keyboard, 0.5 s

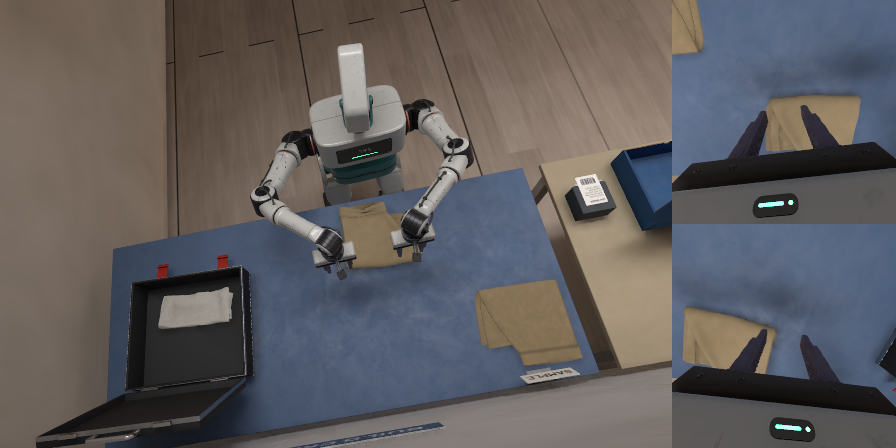R -149 1384 388, 0 100 0, -98 0 -20, 62. L 91 1383 439, 0 100 0, -98 0 -21, 62. Base. Camera 1556, -11 92 36, 99 12 0

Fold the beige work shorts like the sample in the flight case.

R> d1 L> d1 B 0 0 -3.3
